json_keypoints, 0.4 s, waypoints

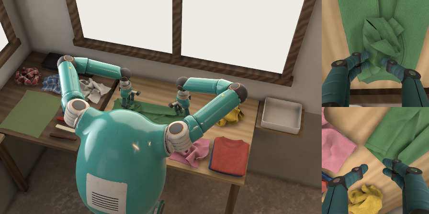R 417 -160 859, 0 0 -100, 64 77 0, 30, tips 0 -24 146, 12 23 147, -12 23 147. L 458 171 799, 0 1 -100, -100 8 0, 22, tips 0 20 145, 12 -19 147, -12 -19 147. Base. Camera -854 -470 2407, 63 21 -75, 30 -95 -2
{"right": {"points": [417.0, -160.0, 979.4, 401.2, -179.2, 859.4, 433.2, -140.7, 859.5], "thumb": [0.0, -24.1, 145.6], "index": [11.5, 23.0, 146.6], "middle": [-11.5, 23.1, 146.6]}, "left": {"points": [457.3, 170.5, 918.7, 437.0, 173.1, 798.6, 478.6, 169.6, 798.8], "thumb": [0.0, 19.9, 145.2], "index": [11.5, -18.9, 147.0], "middle": [-11.5, -18.9, 146.8]}, "base": [0.0, 0.0, 0.000]}

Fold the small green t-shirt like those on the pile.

{"right": {"points": [416.7, -160.1, 978.9, 400.9, -179.2, 858.8, 432.9, -140.8, 858.9], "thumb": [0.0, -24.2, 145.6], "index": [11.5, 23.1, 146.6], "middle": [-11.5, 23.2, 146.5]}, "left": {"points": [419.7, 171.9, 964.6, 398.0, 174.3, 844.7, 440.6, 170.7, 844.6], "thumb": [0.0, 21.1, 146.2], "index": [11.5, -19.1, 146.9], "middle": [-11.5, -19.0, 146.8]}, "base": [-0.2, 0.0, 0.000]}
